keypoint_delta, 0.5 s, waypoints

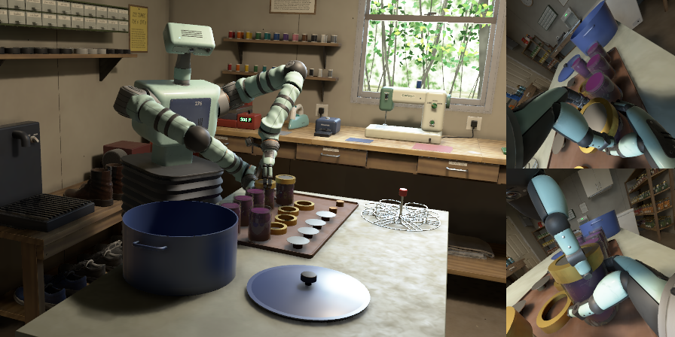R 72 527 1805, 75 34 -56, -60 0 -80, 57, tips 15 2 106, 19 71 105, 5 73 106. L 66 468 1813, 0 100 -1, -5 1 100, 66, tips 18 -2 105, 18 -82 106, 3 -79 105. Base. Camera 571, 1 23 97, 100 -5 0

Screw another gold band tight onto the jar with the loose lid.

R500501499492499493512499516t496519500i500485499m500486498 L500501499506500487495501517t484472496i502512502m504516498 B500500500
